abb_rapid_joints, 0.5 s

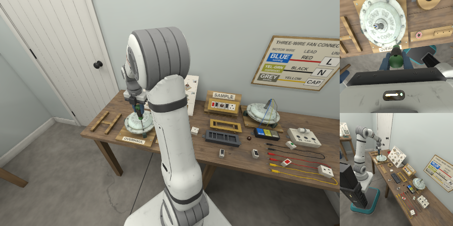R joints 8 17 106 0 57 44, 538 -71 219, 1 0 -100, -79 -62 -1, 31. Torso joints 466. Base. Head -35 43. Camera -9 103 706, 60 -42 -68, -57 -82 0
MoveAbsJ [8.5,16.5,106.4,0.1,56.5,43.5], vmax, fine, tool0;
g_MoveTo 30.9;
Set_torso [466.4];
Set_base [0.0,0.0,0.0];
Set_head [-34.8,42.6];

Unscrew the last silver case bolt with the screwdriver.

MoveAbsJ [8.5,16.7,106.8,-0.1,56.3,-25.9], vmax, fine, tool0;
g_MoveTo 21.7;
Set_base [0.3,0.0,0.0];
